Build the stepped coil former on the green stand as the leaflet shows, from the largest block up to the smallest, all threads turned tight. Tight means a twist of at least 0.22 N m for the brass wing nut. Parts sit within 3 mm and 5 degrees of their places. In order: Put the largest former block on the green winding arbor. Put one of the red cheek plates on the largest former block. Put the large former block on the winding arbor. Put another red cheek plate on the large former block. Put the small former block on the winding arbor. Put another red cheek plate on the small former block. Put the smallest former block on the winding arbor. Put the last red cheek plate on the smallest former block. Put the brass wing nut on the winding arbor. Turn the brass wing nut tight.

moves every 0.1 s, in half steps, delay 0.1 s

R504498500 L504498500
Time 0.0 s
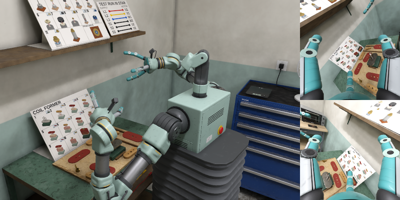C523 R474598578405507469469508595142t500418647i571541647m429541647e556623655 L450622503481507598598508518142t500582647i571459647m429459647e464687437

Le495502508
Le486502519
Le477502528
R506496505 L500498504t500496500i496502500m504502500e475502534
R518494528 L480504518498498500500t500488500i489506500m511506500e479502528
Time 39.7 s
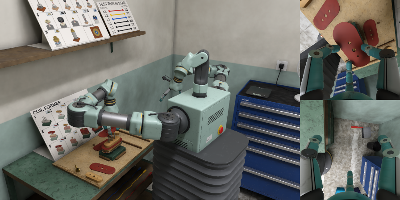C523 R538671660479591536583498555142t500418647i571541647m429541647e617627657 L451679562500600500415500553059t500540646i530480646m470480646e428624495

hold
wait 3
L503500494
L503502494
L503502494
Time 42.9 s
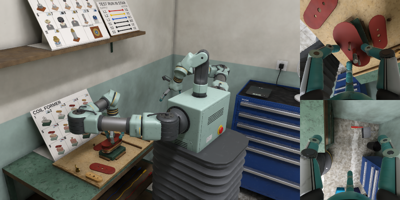C523 R538671660479591536583498555142t500418647i571541647m429541647e617627657 L453693562500600500415501553059t500540646i530480646m470480646e428633496

Lt500508501i511496501m488496501
Lt500508500
hold
hold
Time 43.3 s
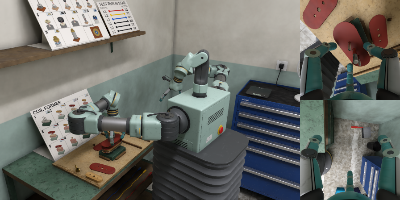C523 R538671660479591536583498555142t500418647i571541647m429541647e617627657 L453694562500600500415500553079t500548646i541476647m459477647e428634496

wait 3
L491494467509508515500
L480490436517516530500
L457490400524526542500
L437494378524536546500
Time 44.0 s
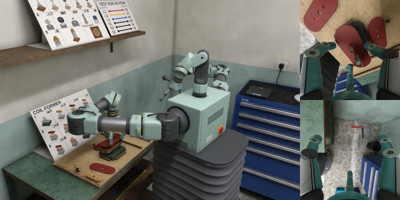C523 R538671660479591536583498555142t500418647i571541647m429541647e617627657 L451694559495600503417494555080t500548646i541476647m459477647e428633492

L422504365515540537500
L420514356502542522500
L443522350488540501500
L471530347477538484500
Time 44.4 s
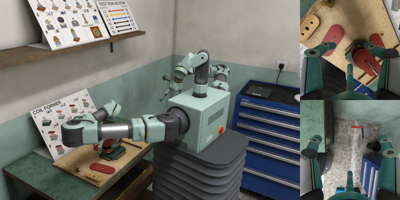C523 R538671659479591536583498555142t500418647i571541647m429541647e617627657 L439694537476596516435472571080t500548646i541476647m459477647e433632458

L487542358473534469500
L489554379471530463500
L490558415477520468500
L491556447484512476500t500496500i496502500m504502500
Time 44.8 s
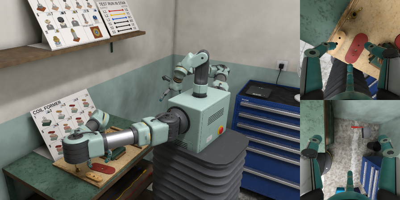C523 R538671659479591536583498555142t500418647i571541647m429541647e617627657 L436701515492600505447492584080t500548646i541476647m459477647e440634442

L494538473t500495500m505502500
L499522488t500495500i496502500
Lt500495500i496503500m505503500
Lt500495500i496503500
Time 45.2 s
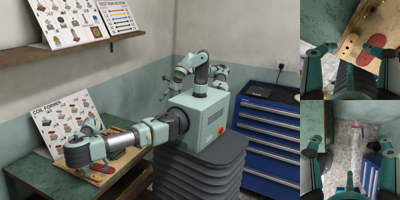C523 R537671660479591536583497555142t500418647i571541647m429541647e617627657 L435707511500600500449500586071t500544646i538478647m463478647e440635441

Lt500498500i497502499m503502499
Lt500494499i492504498m508505498
Lt500498500i498501500m503502500
Lt500495499i494503499m506503499
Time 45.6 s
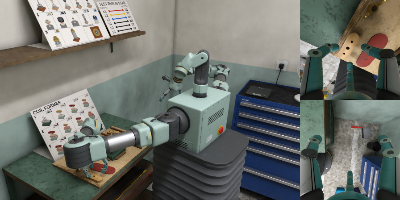C523 R537671659479591536583498555142t500418647i571541647m429541647e617627657 L435708511500600500449500586057t500537646i531482646m469482646e440636441

Lt500502501i502499501m497498501
hold
hold
L502508500500502500500i502499500m498499500
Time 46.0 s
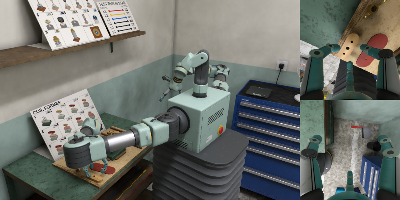C523 R537671659479591536583498555142t500418647i571541647m429541647e617627657 L435708511500600500449500586060t500538647i532482647m468481647e440636441

L502518500
L502528500
L502530500
L502528500
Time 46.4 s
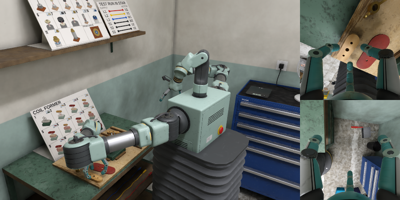C523 R537671659479591536583498555142t500418647i571541647m429541647e617627657 L435711511500600500450500587061t500539647i533481646m467481647e440637442

L502520500
L502512498
hold
hold
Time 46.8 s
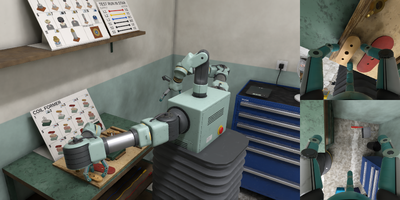C523 R537671659479591536583497555142t500418647i571541647m429541647e617627657 L435714511500600500450500587061t500539647i533481646m467481647e439638443

Lt500495500i497502500m504502500
Lt500494500i496502500
Lt500494500i496502500m504503500
Lt500495500i496502500m504503500
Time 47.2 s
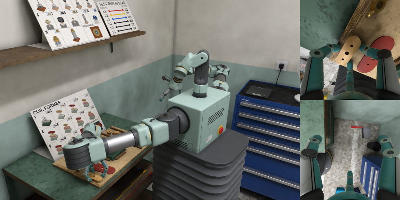C523 R537671659479591536583498555142t500418647i571541647m429541647e617627657 L435714511500600500450500587052t500533647i530483646m470483647e439638443

Li496502500m504503500
Li499500500m501500500
Lt500496498i496503498m504502498
Lt500493497i492505497m508504497
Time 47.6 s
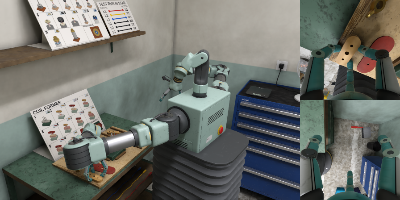C523 R537671659479591536583498555142t500418647i571541647m429541647e617627657 L435714511500600500450500587048t500530647i529483647m473485647e439638443

hold
Lt500495499i490506498m507502499
Li490506497m505499499
Li491506497
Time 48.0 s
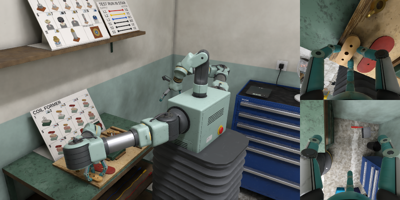C523 R537671659479591536583497555142t500418647i571541647m429541647e617627657 L435714511500600500450500587041t500526646i528483646m477489645e439638443

Li492506497m504497499
Lt500498499
Li493506498m503496500
L502494500
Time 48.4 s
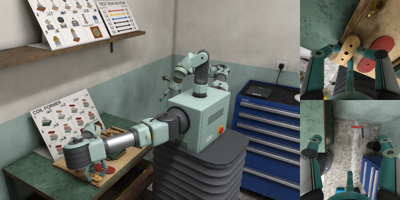C523 R537671659479591536583498555142t500418647i571541647m429541647e617627657 L435714511500600500450500587041t500526646i529483647m477488645e439638443

L504470502i491506497
L505438509500504500500m504498499
L510402523500518500500t500496499i491505497m504502498
L516378542500534500500
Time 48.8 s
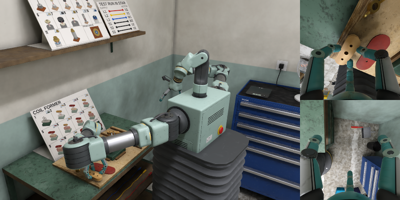C523 R537671659479591536583497555142t500418647i571541647m429541647e617627657 L436708512500600500452500588041t500526645i529483647m477488645e439636443

L524372566500558502500e470442564
L532380587500578502500
L537398602500596502500
L539418608498604500500t500497499i491506497m504499499
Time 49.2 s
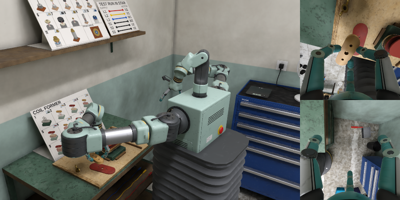C523 R537671659479591536583497555142t500418647i571541647m429541647e617627657 L439689524499600500486500599041t500526645i529483647m477489644e434627454

L538436610498608500500
L540450612498610500500
L540464612500610500500i492506497m505498499
L540472612500610500500
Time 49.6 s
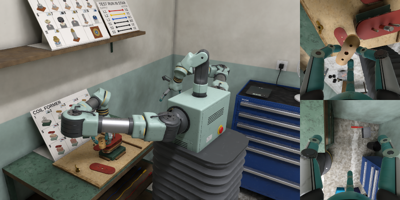C523 R537671660479591536583497555142t500418647i571541647m429541647e617627657 L444681539499600499536501593041t500526645i529483647m477489644e431621468

L539482606500602500500
L536490596500592502500
L529498579502572502500
L523504560502554500500
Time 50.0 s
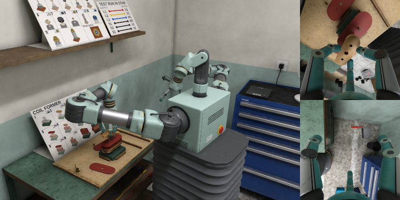C523 R538671660479591536583498555142t500418647i571541647m429541647e617627657 L451679557498600499582502557041t500526645i529483647m478488644e430615491

L513504537502532500500
hold
hold
hold
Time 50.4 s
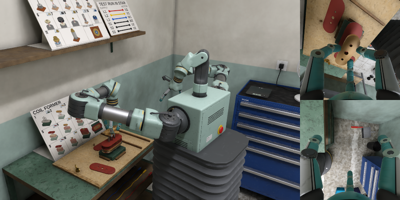C523 R538671660479591536583498555142t500418647i571541647m429541647e617627657 L452680562498600500589502546041t500526645i529483647m478488644e430615496

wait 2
L502502496502498500500
L503504494
L503508494502498500500i491506497m504498500
L500510496
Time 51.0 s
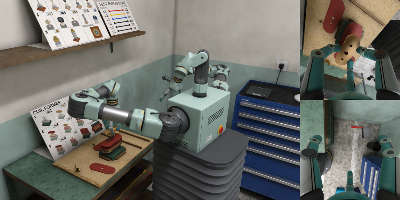C523 R538671660479591536583498555142t500418647i571541647m429541647e617627657 L452680562498600501589501546041t500526645i529483647m478488644e430615495

L500512496
L500512496
L500512496
L502512496t500498499i492506497m503497499
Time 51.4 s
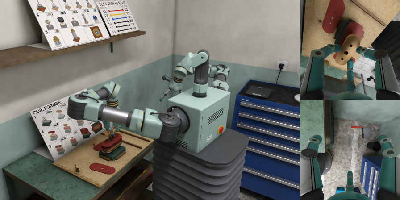C523 R538671660479591536583498555142t500418647i571541647m429541647e617627657 L452682562498600501589501546041t500526645i529483647m478488645e430617495

L502512498t500499500i492505498
L502512498
L500512498t500498499i491505497m503502499
L500512498t500497499i490505497
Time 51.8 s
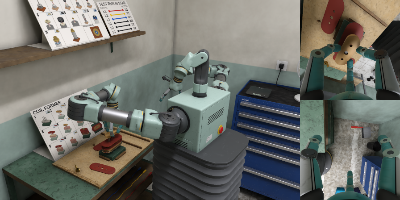C523 R538671660479591536583498555142t500418647i571541647m429541647e617627657 L452684562498600501589501546042t500526646i530483647m478487645e429618495

hold
Lm504500499
Li491506497m504499499
hold
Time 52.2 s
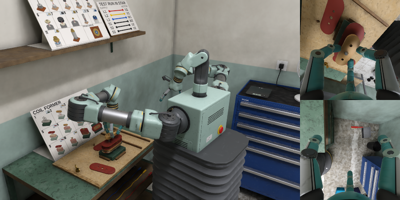C523 R538671660479591536583498555142t500418647i571541647m429541647e617627657 L452686562498600501589501546041t500526645i529483646m477489645e429619496

hold
L502512496
L500524496
L500536496i492506497m504498499
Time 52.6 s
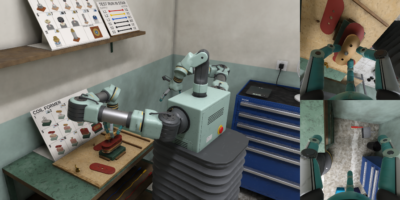C523 R538671660479591536583498555142t500418647i571541647m429541647e617627657 L452687562498600501589501546041t500526645i529483646m478489645e429620496

L500536496
L502530498
L502520498t500498499i494504498m503499499
Lt500499500i498501500m501500500
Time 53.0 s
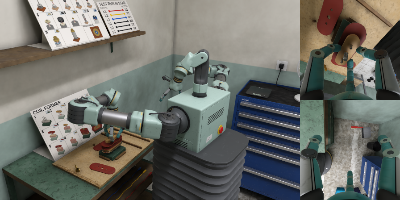C523 R538671660479591536583498555142t500418647i571541647m429541647e617627657 L452692562498600501589501546041t500526645i530483646m478488645e429623496

Lt500501500i501500500m499500500
Lt500503500i502499500m498499500
Lt500504500i502499500m497498500
Lt500505500i503498500m496497500
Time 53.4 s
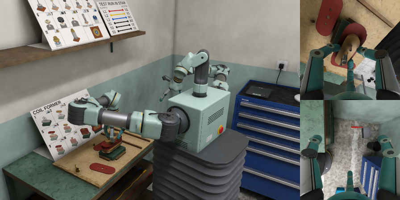C523 R538671660479591536583498555142t500418647i571541647m429541647e617627657 L452693562498600501589501546044t500527645i531482647m477488645e429623496

Lt500509501i505497500m492494501
Lt500509501i503498500m492495502
Li500499500m494496502
Li499500500m496498501
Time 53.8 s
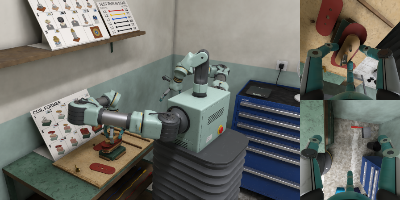C523 R538671660479591536583498555142t500418647i571541647m429541647e617627657 L452693562498600501589501546060t500537646i535480647m469482646e429623496

Lm497498500
Lt500501500
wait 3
L500470496t500507500i505497500m495497500
L500440498502502502500
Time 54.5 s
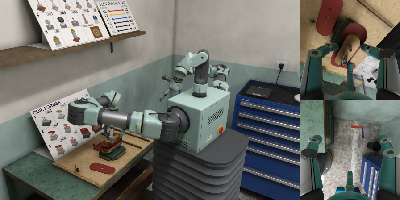C523 R538671660479591536583498555142t500418647i571541647m429541647e617627657 L452693562498600501589501546064t500540646i535480647m465480646e429623496

L493410505506508505500t500505500
L484400517509518509500
L467424535515540517500
L449456554518562526500
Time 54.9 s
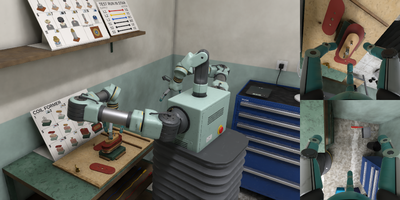C523 R538671660479591536583498555142t500418647i571541647m429541647e617627657 L451681564496600504591502542075t500546646i539477647m461478646e430615495

L434492568513580529500
L425514576508590527500
L423532579496594520500
L420550581487596511500
